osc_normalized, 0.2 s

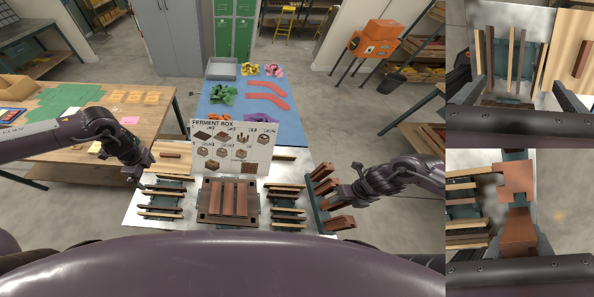R 293 -467 152, -1 0 -100, -7 -100 0, 40. L 390 307 207, 0 0 -100, 100 -7 0, 110. Base. Head 0 55. Camera 127 -2 766, 57 0 -82, 0 -100 0

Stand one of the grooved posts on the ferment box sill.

[0.011, 0.057, 0.127, 0.000, 0.000, 0.000, 0.46, 0.000, 0.000, 0.000, 0.000, 0.000, 0.000, -1.00, 0.000, 0.000, 0.000, 0.000, 0.000]
